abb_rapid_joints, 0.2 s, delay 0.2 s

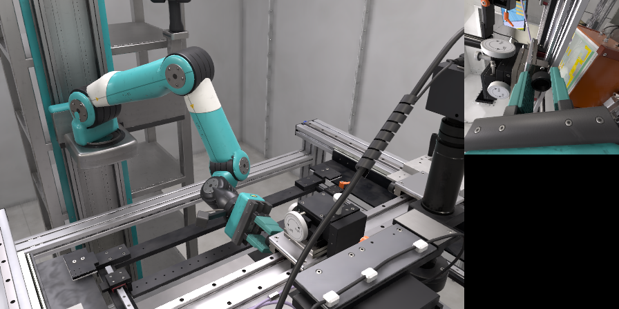R joints -26 61 102 59 -59 -62, 842 37 1212, 100 0 0, 0 -45 -89, 27. Torso joints 923. Camera 1342 -365 1726, -75 48 -46, 54 84 -1
MoveAbsJ [-26.3,60.7,101.7,58.6,-58.8,-62.1], vmax, fine, tool0;
g_MoveTo 26.7;
Set_torso [923.2];

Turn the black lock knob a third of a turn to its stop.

MoveAbsJ [-26.1,60.6,101.7,58.3,-58.9,-31.8], vmax, fine, tool0;
g_MoveTo 20.7;
